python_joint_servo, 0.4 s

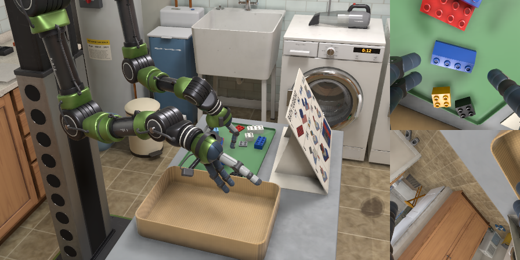R joints 18 6 105 -4 -29 -153, 676 -382 1058, 72 1 -69, -59 53 -60, 126, tips 0 -75 146, 12 74 147, -12 74 147. L joints -30 2 96 -35 -76 -119, 496 53 871, 3 -1 -100, 87 49 2, 74, tips 0 46 145, 12 -45 146, -12 -45 146. Torso joints 712. Base. Camera 871 -1201 1676, -30 82 -49, 94 33 -3
right.servo_j([0.310, 0.107, 1.828, -0.065, -0.507, -2.672])
right.gripper.move(0.126)
right.move_thumb(0.000, -0.075, 0.146)
right.move_index(0.012, 0.074, 0.147)
right.move_middle(-0.012, 0.074, 0.147)
left.servo_j([-0.521, 0.043, 1.675, -0.609, -1.323, -2.071])
left.gripper.move(0.074)
left.move_thumb(0.000, 0.046, 0.145)
left.move_index(0.012, -0.045, 0.146)
left.move_middle(-0.012, -0.045, 0.146)
torso.move(0.712)
base.move(0.000, 0.000, 0.000)

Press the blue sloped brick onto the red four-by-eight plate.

right.servo_j([0.311, 0.106, 1.828, -0.064, -0.506, -2.672])
left.servo_j([-0.506, 0.045, 1.659, -0.530, -1.236, -2.256])
left.move_index(0.012, -0.046, 0.146)
